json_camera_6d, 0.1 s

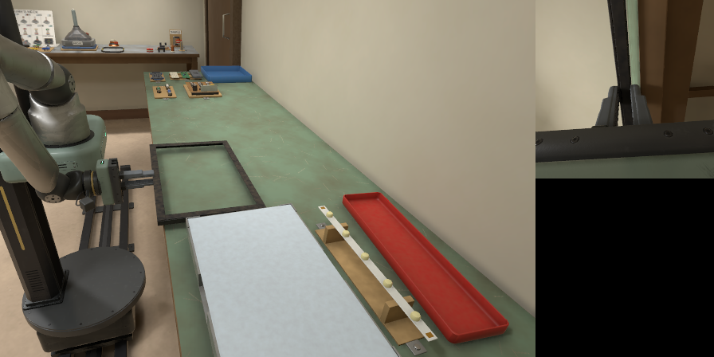R -312 -2 908, 95 -11 31, -6 88 48, 14. Base. Camera 461, 6 -87 -48
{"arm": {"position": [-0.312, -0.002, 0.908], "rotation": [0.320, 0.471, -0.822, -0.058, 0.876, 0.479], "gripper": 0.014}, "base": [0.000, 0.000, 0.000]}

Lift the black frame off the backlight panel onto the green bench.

{"arm": {"position": [-0.313, 0.009, 0.913], "rotation": [0.319, 0.471, -0.822, -0.056, 0.876, 0.480], "gripper": 0.000}, "base": [0.000, 0.000, 0.000]}
